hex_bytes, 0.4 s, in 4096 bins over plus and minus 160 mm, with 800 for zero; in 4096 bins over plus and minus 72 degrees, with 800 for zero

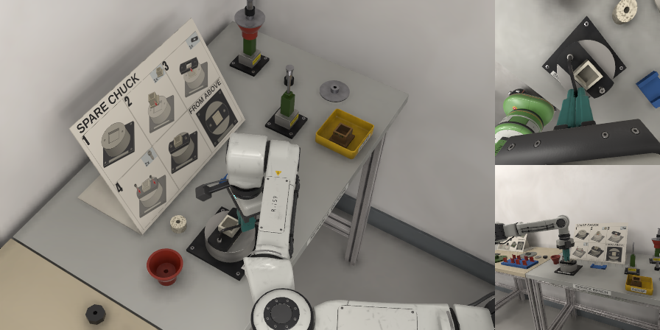R 1 1229 859, 0 100 0, -41 0 91, 5. Base. Camera 1320, 0 77 64, 100 0 0

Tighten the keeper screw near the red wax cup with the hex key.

8187CC7E08077BC86BFFF800800800
